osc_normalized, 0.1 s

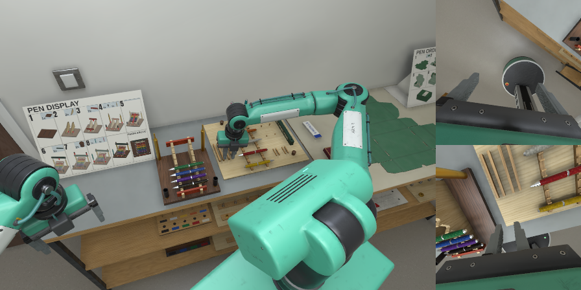R 511 -269 107, 4 6 -100, -52 -85 -7, 22. L 426 282 330, 0 0 -100, 0 -100 0, 110. Camera 45 200 915, 50 -44 -75, -63 -78 4

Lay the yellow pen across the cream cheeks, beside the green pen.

[-0.038, -0.074, -0.014, -0.013, 0.005, -0.218, 0.60, 0.000, 0.000, 0.000, 0.000, 0.000, 0.000, -1.00]
